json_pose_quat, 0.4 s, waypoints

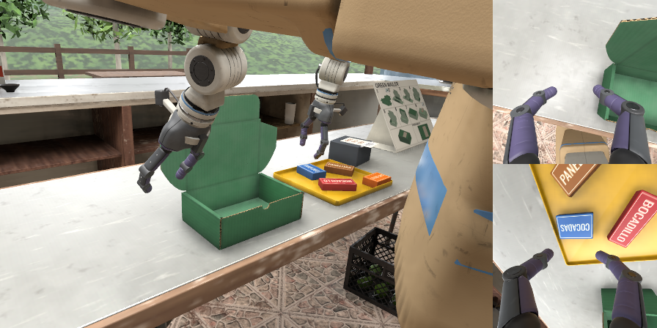R 496 -495 901, 21 -2 -98, -83 52 -19, 68, tips 0 -43 146, 0 41 147. L 511 51 955, 53 -3 -85, -1 -100 3, 58, tips 0 37 146, 0 -37 147. Base. Camera 62 430 1183, 55 -77 -32, -80 -60 4
{"right": {"position": [0.496, -0.495, 0.901], "rotation": [0.088, -0.487, 0.867, -0.058], "gripper": 0.068, "thumb": [0.000, -0.043, 0.146], "index": [0.000, 0.041, 0.147]}, "left": {"position": [0.511, 0.051, 0.955], "rotation": [0.017, 0.962, 0.000, 0.274], "gripper": 0.058, "thumb": [0.000, 0.037, 0.146], "index": [0.000, -0.037, 0.147]}, "base": [0.000, 0.000, 0.000]}

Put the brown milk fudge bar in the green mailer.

{"right": {"position": [0.458, -0.573, 0.892], "rotation": [0.097, -0.250, 0.963, -0.014], "thumb": [0.000, -0.042, 0.146], "index": [0.000, 0.042, 0.147]}, "left": {"position": [0.511, 0.051, 0.954], "rotation": [0.018, 0.962, 0.000, 0.274], "index": [0.000, -0.037, 0.146]}}
